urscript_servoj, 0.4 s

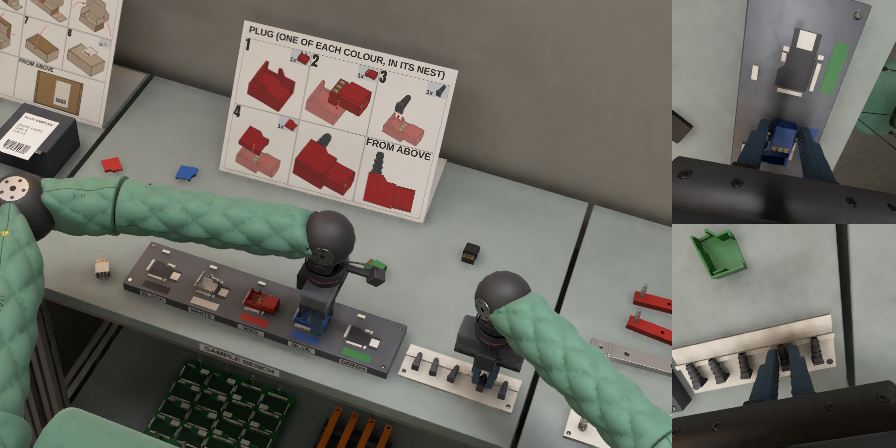R joints 113 59 -110 115 100 -85 54, 692 -312 25, 0 0 -100, -1 -100 0, 14. L joints 98 28 -90 108 98 -92 -10, 692 -21 39, 0 1 -100, -100 0 0, 36. Torso joints 463. Base. Camera -426 -402 1532, 65 21 -73, 36 -93 5
servoj([1.9787, 1.0346, -1.9163, 2.0126, 1.7523, -1.4860, 0.9417]) # right
rq_move(223) # right
servoj([1.7173, 0.4924, -1.5673, 1.8885, 1.7040, -1.6005, -0.1776]) # left
rq_move(172) # left
set_torso([0.463])
set_base([0.000, 0.000, 0.0000])

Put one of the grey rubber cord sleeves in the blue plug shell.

servoj([1.9767, 1.0351, -1.9166, 2.0137, 1.7500, -1.4837, 0.9420]) # right
rq_move(255) # right
servoj([1.7220, 0.4931, -1.5625, 1.8875, 1.7100, -1.6058, -0.1785]) # left
set_base([0.000, 0.000, -0.0001])
